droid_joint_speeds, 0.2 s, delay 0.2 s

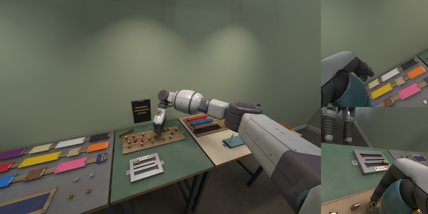R joints 103 40 -84 70 119 -93 -100, 753 -234 76, -2 0 -100, -63 77 1, 3, tips 21 41 153, 24 74 155, 9 55 87. L joints 122 77 -56 122 87 -97 43, 561 379 477, 0 0 -100, -100 0 0, 119, tips 22 14 152, 30 -130 154, 6 -130 154. Torso joints 461. Camera 211 -32 597, 82 -31 -48, -35 -94 0

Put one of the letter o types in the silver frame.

[0.12, 0.35, -0.29, 0.84, -0.52, 1.14, 1.79, 1.00, 0.000, 0.000, 0.000, 0.000, 0.000, 0.000, 0.000, 0.000, 0.000, -0.01, 0.00, -0.01, -0.01, -0.01, 0.01, -0.01, 0.00, 0.000, 0.000, 0.000, 0.000, 0.000, 0.000, 0.000, 0.000, 0.000, 0.003]
